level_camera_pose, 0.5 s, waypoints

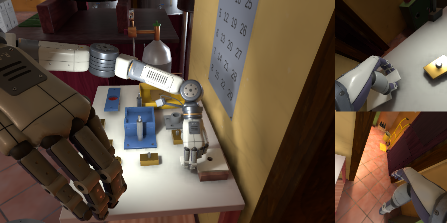R -102 200 177, 0 100 0, 92 0 -38, 96, tips 15 -12 123, 21 106 124, 4 106 125, -13 107 122, -28 104 102. L 81 558 549, 0 100 0, -8 0 100, 30, tips 15 -24 124, 24 -69 125, 5 -69 125, -9 -40 60, -21 -41 54. Base. Camera 598, 2 56 83, 100 -3 0
R475550294500600500592500462096t500500500i500500500m500500500r500500500l500500500 L520639387500600500492500600030t500500500i500500500m500500500r500500500l500500500 B500500500

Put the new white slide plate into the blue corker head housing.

L516622391500600500492500600015t504463485i497520494m500520492r499498497l500499496
